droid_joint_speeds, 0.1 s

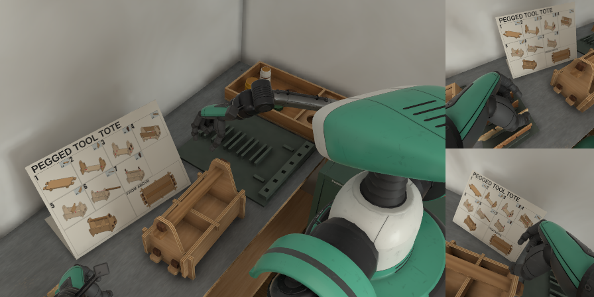R joints 50 47 -45 119 45 -72 58, 506 -97 281, 10 32 -94, 99 5 12, 25, tips 15 19 124, 16 74 125, 6 43 75, -10 40 66, -22 39 59. L joints 64 90 -80 104 122 -36 -8, 439 335 193, -9 -49 -86, -98 17 0, 20, tips 15 -22 124, 15 -71 125, 6 -44 74, -10 -40 66, -21 -39 60. Torso joints 356. Base. Camera -96 566 1131, 45 -55 -70, -77 -63 0

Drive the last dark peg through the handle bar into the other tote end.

[-0.38, 0.64, 0.47, -0.09, 0.53, 0.68, -0.38, 0.74, 0.000, 0.000, 0.000, 0.000, 0.000, 0.000, 0.000, 0.000, 0.000, 0.000, 0.000, 0.000, 0.000, 0.000, 0.000, 0.00, 0.00, 0.00, 0.01, -0.01, 0.00, 0.01, 0.79, 0.000, 0.000, 0.000, 0.000, 0.000, 0.000, 0.000, 0.000, 0.000, 0.000, 0.000, 0.000, 0.000, 0.000, 0.000, 0.000, 0.000, 0.000, 0.00]
